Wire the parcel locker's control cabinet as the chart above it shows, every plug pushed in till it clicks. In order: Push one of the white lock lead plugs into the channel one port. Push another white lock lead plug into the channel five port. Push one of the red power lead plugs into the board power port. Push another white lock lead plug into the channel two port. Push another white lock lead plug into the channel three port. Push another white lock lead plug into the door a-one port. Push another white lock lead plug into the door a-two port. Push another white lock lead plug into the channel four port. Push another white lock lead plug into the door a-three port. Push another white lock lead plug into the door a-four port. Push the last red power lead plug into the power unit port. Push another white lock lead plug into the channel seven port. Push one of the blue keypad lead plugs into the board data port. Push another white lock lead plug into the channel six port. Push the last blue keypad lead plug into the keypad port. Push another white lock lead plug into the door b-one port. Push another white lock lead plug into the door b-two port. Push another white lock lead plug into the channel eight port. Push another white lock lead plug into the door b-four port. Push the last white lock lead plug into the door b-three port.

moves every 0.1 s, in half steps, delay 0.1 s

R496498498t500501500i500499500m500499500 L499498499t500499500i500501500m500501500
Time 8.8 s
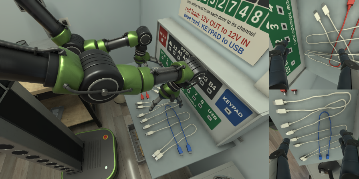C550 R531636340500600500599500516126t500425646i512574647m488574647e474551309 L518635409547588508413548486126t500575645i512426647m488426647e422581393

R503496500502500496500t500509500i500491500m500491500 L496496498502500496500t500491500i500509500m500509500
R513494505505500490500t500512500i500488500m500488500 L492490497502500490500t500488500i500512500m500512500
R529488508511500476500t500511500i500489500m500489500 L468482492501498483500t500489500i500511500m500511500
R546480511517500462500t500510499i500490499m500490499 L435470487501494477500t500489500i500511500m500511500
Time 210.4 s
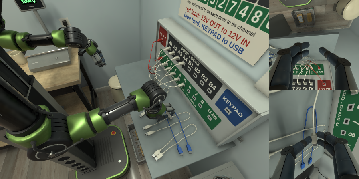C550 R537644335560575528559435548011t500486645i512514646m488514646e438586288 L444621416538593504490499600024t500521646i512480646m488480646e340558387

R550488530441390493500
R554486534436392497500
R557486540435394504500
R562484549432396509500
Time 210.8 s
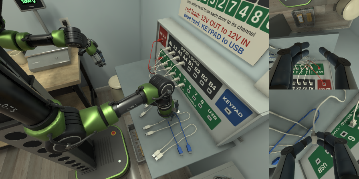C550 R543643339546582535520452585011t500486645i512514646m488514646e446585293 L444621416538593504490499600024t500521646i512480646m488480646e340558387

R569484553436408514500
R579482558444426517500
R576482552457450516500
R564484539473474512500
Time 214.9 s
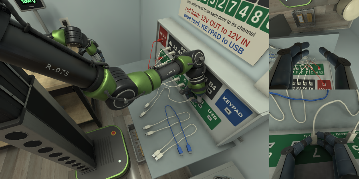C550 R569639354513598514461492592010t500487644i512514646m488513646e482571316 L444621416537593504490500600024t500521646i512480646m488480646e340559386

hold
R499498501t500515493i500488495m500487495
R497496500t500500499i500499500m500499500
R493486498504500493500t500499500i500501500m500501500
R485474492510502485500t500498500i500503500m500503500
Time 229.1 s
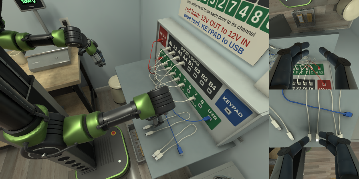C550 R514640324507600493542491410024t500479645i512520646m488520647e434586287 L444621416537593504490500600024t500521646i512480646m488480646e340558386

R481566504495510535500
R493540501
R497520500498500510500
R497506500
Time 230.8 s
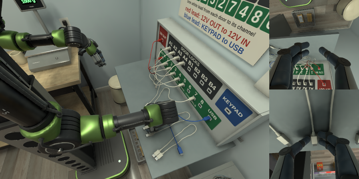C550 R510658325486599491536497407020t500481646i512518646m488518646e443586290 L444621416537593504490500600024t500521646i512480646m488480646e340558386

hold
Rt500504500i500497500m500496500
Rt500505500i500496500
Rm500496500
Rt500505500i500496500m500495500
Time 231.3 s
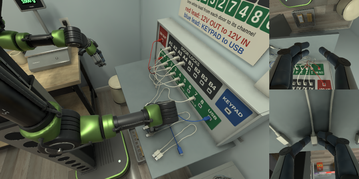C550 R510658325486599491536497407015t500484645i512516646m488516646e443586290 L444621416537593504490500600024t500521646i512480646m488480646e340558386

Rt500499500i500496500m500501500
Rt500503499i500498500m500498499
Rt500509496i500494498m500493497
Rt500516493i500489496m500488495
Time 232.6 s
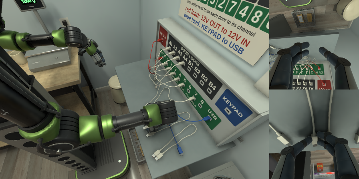C550 R510656325489599491536496407011t500487644i512515646m488515646e440586289 L444621416537593504490500600024t500521646i512480646m488480646e340559386

R531412509503466448500
R542416515498440433500t500510496m500490496
R546432523489418428500t500512495i500489496m500489496
R549446526481404427500t500510496i500491497m500491497
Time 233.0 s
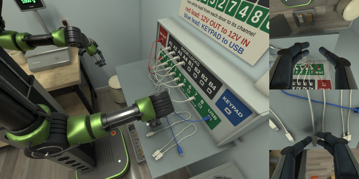C550 R515645326513599493547488413011t500486645i512515646m488514646e434586287 L444621416537593504490500600024t500521646i512480646m488480646e340558386

R549460528474396431500
R547470530469390435500
R546476534465388442500
R544482535461386449500
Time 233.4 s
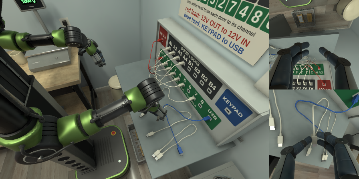C550 R524637331555584502576451457011t500487645i512515646m488514646e430585284 L444621416537593504490500600024t500521646i512480646m488480646e340558386

R544486538455386455500
R545490540452386460500t500511496
R545492542449384466500t500512495i500489496m500489496
R545494545444384470500t500514494i500488495m500488495
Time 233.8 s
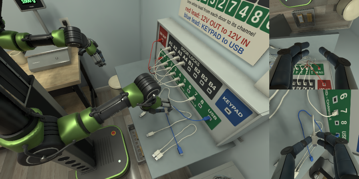C550 R531634336567572520572431511011t500487645i512515646m488514646e432585285 L444621416537593504490500600024t500521646i512480646m488480646e340558386

R544496547440386477500i500487495m500487495
R545498551435388481500
R546498555432390487500
R551502560428392494500
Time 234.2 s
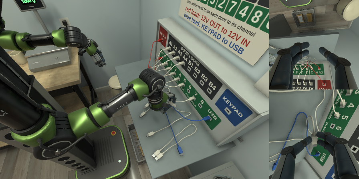C550 R539634345557573538530438573011t500487645i512514646m488514646e442586291 L444621416537593504490500600024t500521646i512480646m488480646e340558386

R556506565424394500500
R563510573422400508500
R573516574429418518500
R579520569440440524500
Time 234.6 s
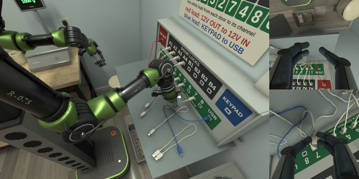C550 R546635354538586534486468594011t500487645i512514646m488514646e454584300 L444621416537593504490500600024t500521646i512480646m488480646e340558386

R569518553455464523500
R554512534471482519500
R531506518484494512500
hold
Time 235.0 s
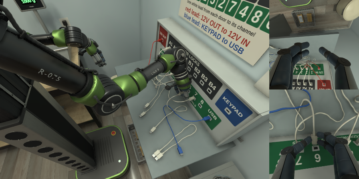C550 R558639363520597516463492593011t500487645i512514646m488514646e473575316 L444622417537593504490500600024t500521646i512480646m488480646e340558386

Rt500512495i500489495m500490496
Rt500509496i500491496m500492497
hold
hold
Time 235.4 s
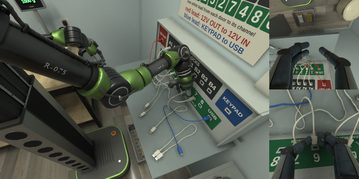C550 R559639364517598513463494593011t500486645i512514646m488514646e477573319 L444621416537593504490500600024t500521646i512480646m488480646e340558386

R504500502500504503500
R507498504498506507500
R508498506
R510496505
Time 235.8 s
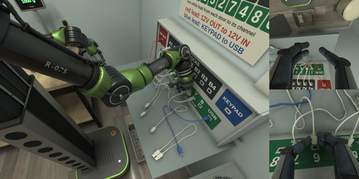C550 R560639364516598513465494593011t500486645i512514646m488514646e478572320 L444621416537593504490500600024t500521646i512480646m488480646e340558386

R510498502
R511498503
R513498502
R511498503
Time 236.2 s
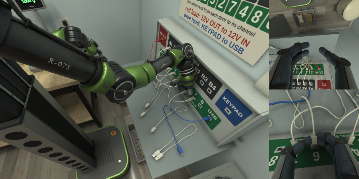C550 R562639366514598512466493594011t500486645i512514646m488514646e481569322 L444621416537593504490500600024t500521646i512480646m488480646e340558386

R510498502t500511496m500491497
Rt500512495i500490496m500490496
Rt500514495i500488496m500488496
Rt500515494i500487495m500488495
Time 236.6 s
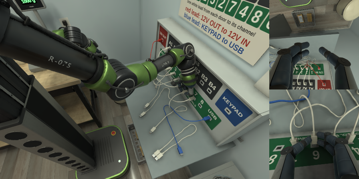C550 R563639366514598512466493594011t500486645i512514646m488514646e482568323 L444621416537593504490500600024t500521646i512480646m488480646e340558386

hold
Rt500514494
Rt500517492i500485493m500485494
Rt500526486i500478490m500478490
R506498500t500527485i500477489m500477489
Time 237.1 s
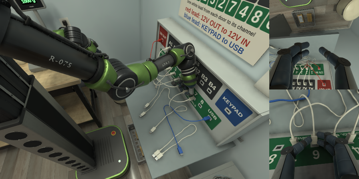C550 R563639366514598512466493594010t500487644i512514646m488514646e482568323 L444621416537593504490500600024t500521646i512480646m488480646e340558386

R513498502
R518498505
R525498506
R529498508
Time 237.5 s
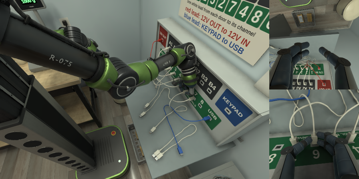C550 R564639366513598512466494594010t500487644i512514646m488514646e484567324 L444621416538593504490500600024t500521646i512480646m488480646e340558386

hold
Rt500527484i500478490
R510498502
R501498499
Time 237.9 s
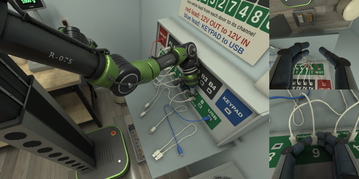C550 R565639366513598512466493594010t500488644i512514646m488514646e485566325 L443621416538593504490500600024t500521646i512480646m488480646e340558386

R499498499
R499498499
hold
hold
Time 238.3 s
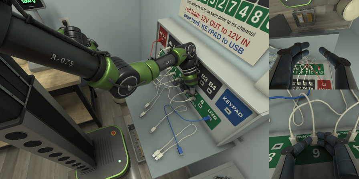C550 R564639366514598512466493594010t500488644i512514646m488514646e484567324 L444621416537593504490500600024t500521646i512480646m488480646e340558386

hold
R499498499t500521489i500483493m500483493
R496498498t500507497i500494498m500494498
R494492497504500493500t500499500i500501500m500501500
R490482495509500489500t500498500i500502500m500502500
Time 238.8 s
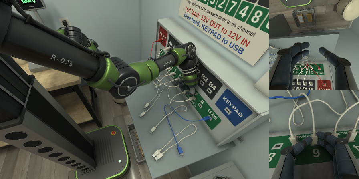C550 R564639366514598512466493594011t500487644i512515646m488514646e483568323 L444621416537593504490500600024t500521646i512480646m488480646e340558386

R471460489510500485500t500497500i500503500m500503500
R447438481509502489500
R416434472499504501500t500498500m500503500
R395442467488504514500t500497500i500501500
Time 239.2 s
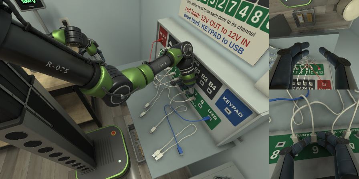C550 R560633365521596517466491594017t500484644i512518646m488517646e474575317 L444621416537593504490500600024t500521646i512480646m488480646e340558386

R391460466488502517500t500497501i500502500m500502500
R399478469t500497501
R420490473497498506500i500501501
R443496480i500501501
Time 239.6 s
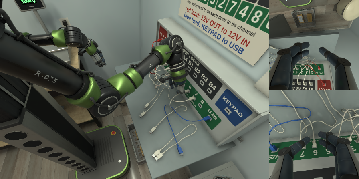C550 R545627361515598512467494594021t500481645i512519646m488519646e467578313 L444621416537593504490500600024t500521646i512480646m488480646e340558386

R465498486500498500500t500499500m500501500
hold
hold
hold
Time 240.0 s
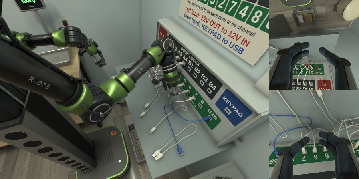C550 R538626358514598512466494594024t500479645i512520647m488520646e462581310 L444621416537593504490500600024t500521646i512480646m488480646e340558386

hold
R499500499 B496500500
B484501499
B471502499
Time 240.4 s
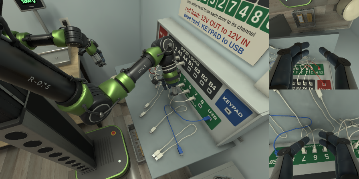C550 R538627358514598512466494594024t500479645i512520647m488520646e461581309 L444622416537593504490500600024t500521646i512480646m488480646e340558386

B467502499
B474501499
hold
hold
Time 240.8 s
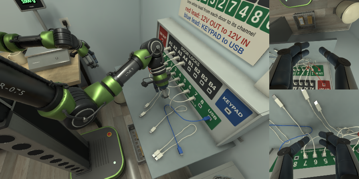C550 R523625354515598512467494594024t500479645i512520647m488520646e449581306 L429621412538592504491500600024t500521646i512480646m488480646e327558383

hold
hold
hold
hold
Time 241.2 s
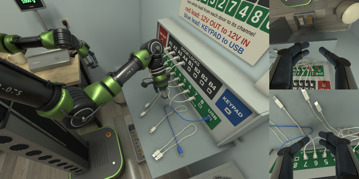C550 R528627355514598511467494594024t500479645i512520647m488520646e450581306 L434622414537593503491500600024t500521646i512480646m488480646e329559383

hold
hold
hold
hold
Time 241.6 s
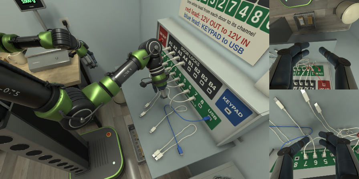C550 R525626354515598512467494594024t500479645i512520647m488520646e449581306 L431621413538593504491500600024t500521646i512480646m488480646e328558383

hold
hold
hold
R499498484501504499500
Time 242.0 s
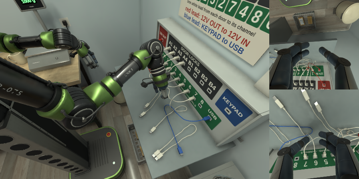C550 R526627355514598512467494594024t500479645i512520647m488520646e449581306 L433622413537593503491500600024t500521646i512480646m488480646e328559383

R505498465506514497500
R518504428513534493500
R529510393523560489500
R537518364533590485500
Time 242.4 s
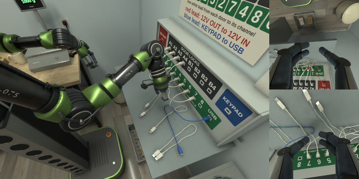C550 R528627348517597514476491597024t500479645i512520647m488520646e448582302 L432621413537593503491500600024t500521646i512480646m488480646e328558383

R540524344539614483500
R540532339537632484500
R542538340534640487500
R542550346527646494500
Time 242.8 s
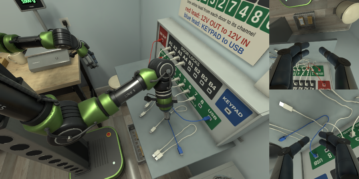C550 R535631325535592517533471590024t500479645i512520647m488520646e444584293 L432621413537593504491500600024t500521646i512480646m488480646e328558383

R540564353518642502500
R536578372507622516500
R531584399499596525500
R522574433495560530500
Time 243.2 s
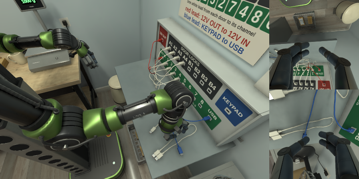C550 R541639305541591500580464548024t500479645i512520647m488520646e449583291 L432621413537593504491500600024t500521646i512480646m488480646e328558383

R513558461493532528500
R503534483
R499516493
hold
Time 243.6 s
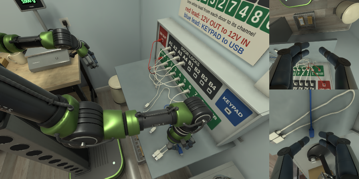C550 R544650296525596488594478525024t500479645i512520647m488520646e462579292 L433621413537593504491500600024t500521646i512480646m488480646e328558383

hold
hold
hold
R503504500500506503500i500499500
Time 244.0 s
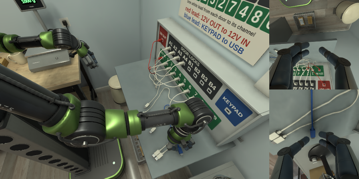C550 R543651296524596488595479525024t500479645i512520647m488520646e463579292 L432621413537593504491500600024t500521646i512480646m488480646e328558383

R507510502498510507500t500504499i500496499m500497499
R507520502497512517500t500501500i500498499m500498500
R507526502494510525500t500505499i500496499m500496500
R506530500495506527500t500499501i500500501m500500501
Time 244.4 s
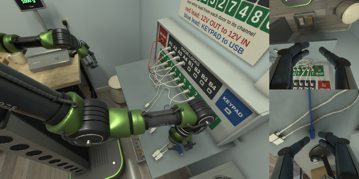C550 R544652296521597487596483521020t500481645i512518646m488518646e466577293 L432621413537593504491500600024t500521646i512480646m488480646e328558383

R503528500496504523500t500503499i500497499m500498499
R499524499t500498501i500502501m500501501
R497518500i500501500m500501500
hold
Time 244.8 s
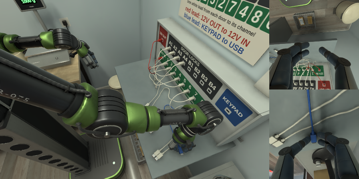C550 R545658296507598484598496519018t500482645i512517646m488517646e479570295 L433621413537593504491500600024t500521646i512480646m488480646e328558383

R497504500
hold
Ri500501500
hold
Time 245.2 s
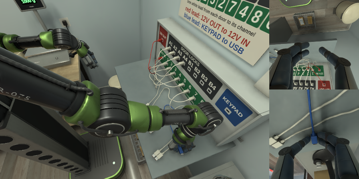C550 R545658296507598484598496519020t500481645i512517646m488518646e480569295 L432621413537593504491500600024t500521646i512480646m488480646e328558383

Ri500502501
Rt500503500i500498501m500496500
Rt500504500i500497501
Ri500496500m500495500
Rt500505500i500495500m500495500
